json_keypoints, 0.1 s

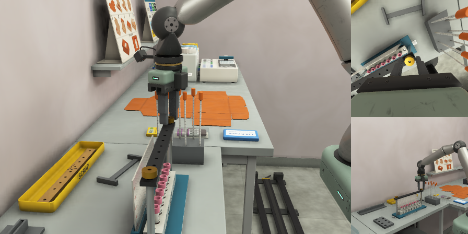R 549 49 176, 0 0 -100, -42 -91 0, 36. Camera 451 895 442, 9 -95 -30, -100 -9 0
{"arm": {"points": [549.0, 48.4, 296.1, 560.7, 73.8, 176.2, 537.5, 23.2, 176.1]}}

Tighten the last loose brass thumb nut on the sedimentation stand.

{"arm": {"points": [548.8, 48.1, 295.9, 560.4, 73.6, 176.0, 537.4, 23.0, 175.9]}}
